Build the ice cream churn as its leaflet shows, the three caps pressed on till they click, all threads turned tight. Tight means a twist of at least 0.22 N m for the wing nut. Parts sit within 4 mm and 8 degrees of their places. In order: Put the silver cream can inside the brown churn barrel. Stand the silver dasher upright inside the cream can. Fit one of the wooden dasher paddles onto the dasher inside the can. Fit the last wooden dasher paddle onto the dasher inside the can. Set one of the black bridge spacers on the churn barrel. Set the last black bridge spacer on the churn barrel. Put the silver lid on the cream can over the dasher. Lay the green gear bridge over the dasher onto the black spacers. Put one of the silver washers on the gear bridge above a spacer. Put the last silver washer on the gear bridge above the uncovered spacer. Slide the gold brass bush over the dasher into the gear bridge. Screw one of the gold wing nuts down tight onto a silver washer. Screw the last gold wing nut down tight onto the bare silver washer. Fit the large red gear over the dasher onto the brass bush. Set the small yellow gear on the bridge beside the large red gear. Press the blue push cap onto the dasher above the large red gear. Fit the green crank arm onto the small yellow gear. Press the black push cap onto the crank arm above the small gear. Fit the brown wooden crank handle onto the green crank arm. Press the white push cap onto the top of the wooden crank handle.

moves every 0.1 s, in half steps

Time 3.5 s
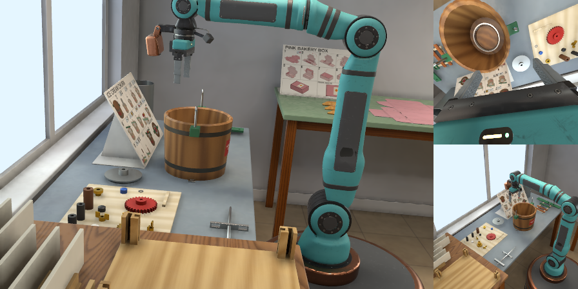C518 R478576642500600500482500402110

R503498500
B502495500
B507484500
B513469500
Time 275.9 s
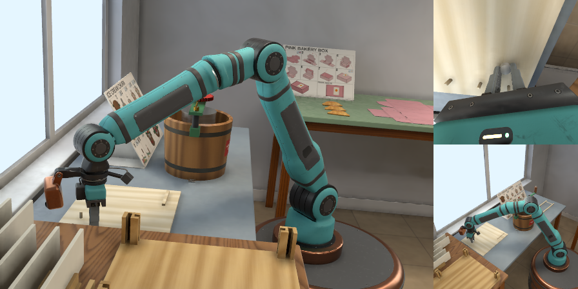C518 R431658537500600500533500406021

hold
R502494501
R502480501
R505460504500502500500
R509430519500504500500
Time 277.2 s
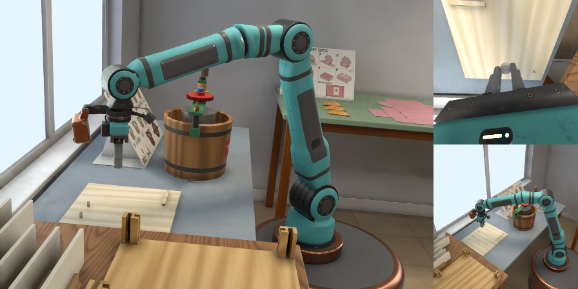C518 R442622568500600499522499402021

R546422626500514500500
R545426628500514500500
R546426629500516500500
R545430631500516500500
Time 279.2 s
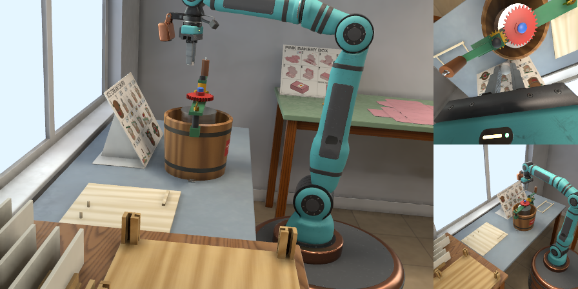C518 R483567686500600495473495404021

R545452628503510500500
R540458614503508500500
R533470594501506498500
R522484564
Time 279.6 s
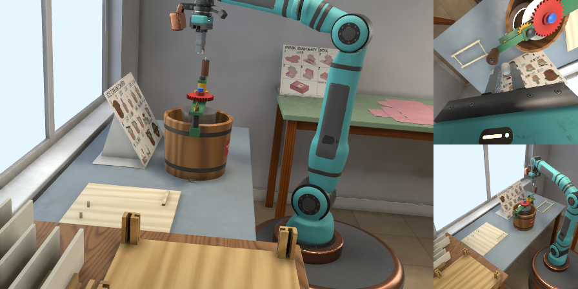C518 R490560706499600496468496405021

R514498538
R507502518
R502502507
hold
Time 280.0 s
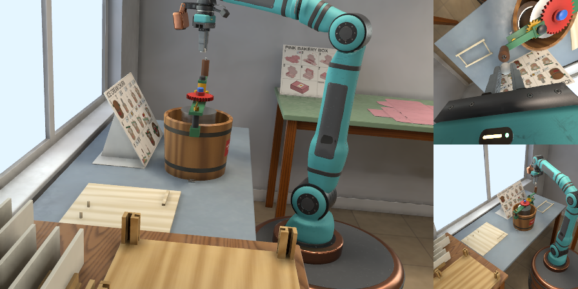C518 R492560712500600496468496405021

hold
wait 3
R502498497
hold
hold
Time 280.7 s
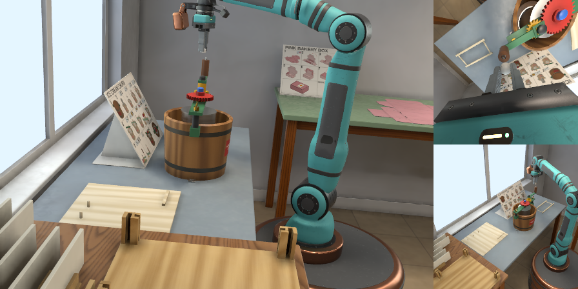C518 R491560711500600496468496405021

hold
R501498498
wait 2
R512502497499510502500
R522508494500518503500
R523514492500518503500
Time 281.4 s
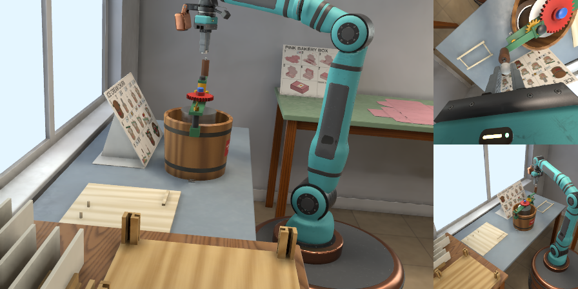C518 R493561711499600496462496408021

R516520495502512501500
R508520496500506500500
R502518497
R502510494
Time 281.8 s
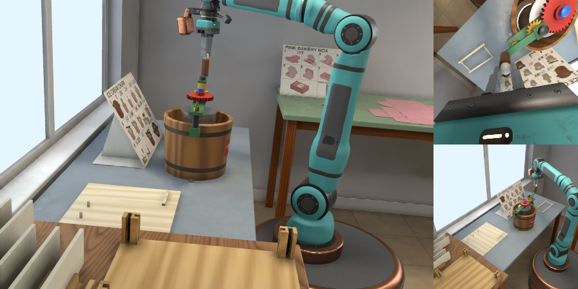C518 R495565710498600496458496409021

R501508488
R501508486
R500512483
R500514483500494500500
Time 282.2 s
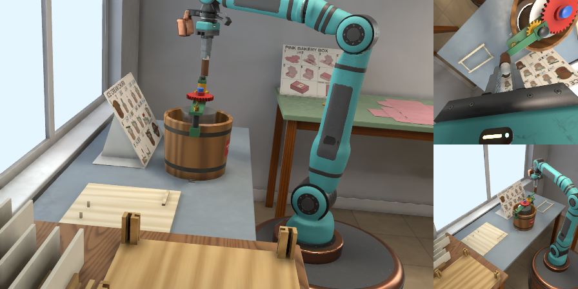C518 R495566709499600497458497409021

R501516478497484500500
R499516477496472499500
R498516479496466499500
R500516480493484500500
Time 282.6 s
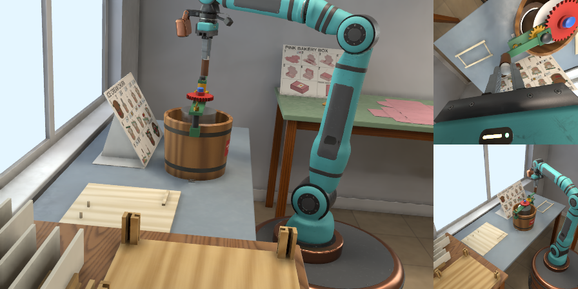C518 R495566709499600499472499404021

R499514482493504500500
R501510486493512500500
R500506493
R500504497
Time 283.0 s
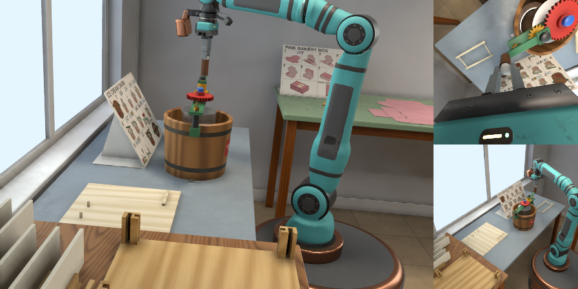C518 R495566709500600498468498405021

R500504500
R500502500
hold
hold
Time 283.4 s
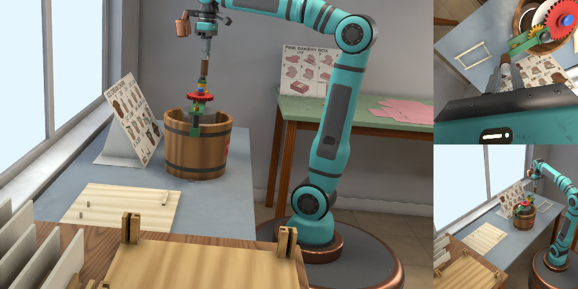C518 R494566709500600497468497405021

R501498498500500500500
hold
hold
hold
R503496500500500500524
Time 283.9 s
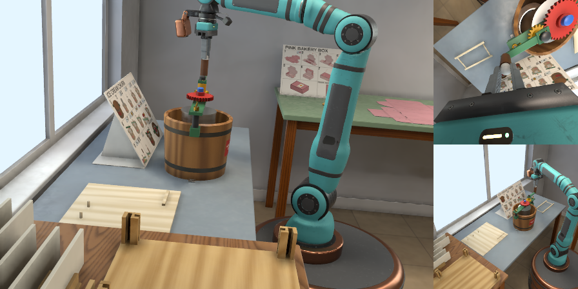C518 R494566709500600497468497405021

hold
hold
hold
hold
R502486497499500502500
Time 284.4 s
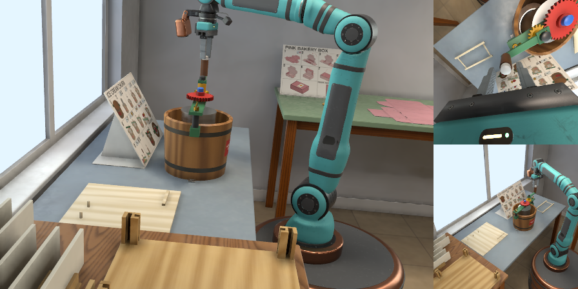C518 R494566710500600497468497405045

R502468497
R518440489
R537414480
R557402470
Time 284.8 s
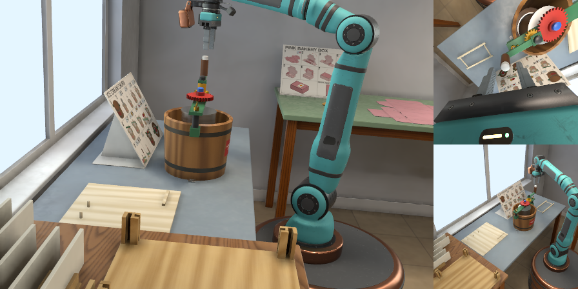C518 R498555707499600496468496405045

R567402467
R564416468
R553432472
R541450478
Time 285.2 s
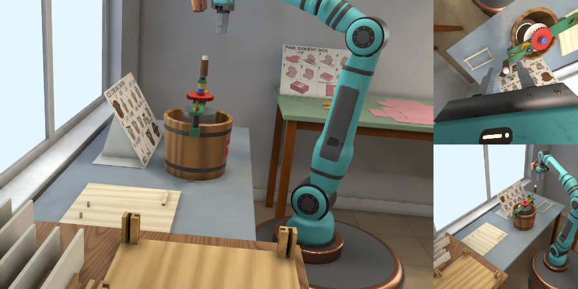C518 R509541702499600496468496405045

R532464484
R523476489
R515484494
R508490496
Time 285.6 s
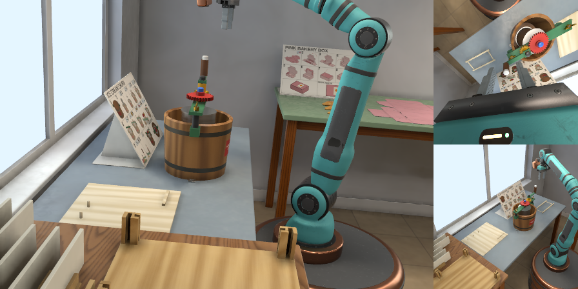C518 R512537700499600496468496405045

hold
hold
hold
hold
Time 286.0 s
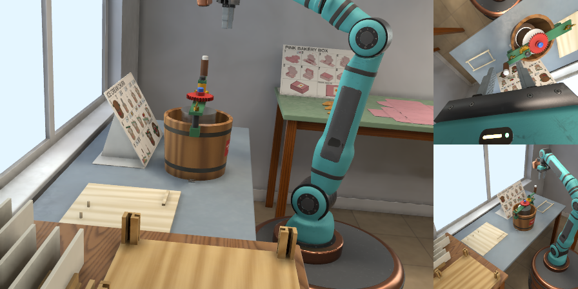C518 R512537700499600496468496405045

hold
hold
hold
hold
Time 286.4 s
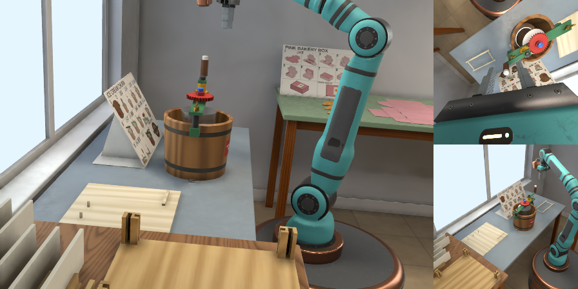C518 R512537700499600496468496405045

done
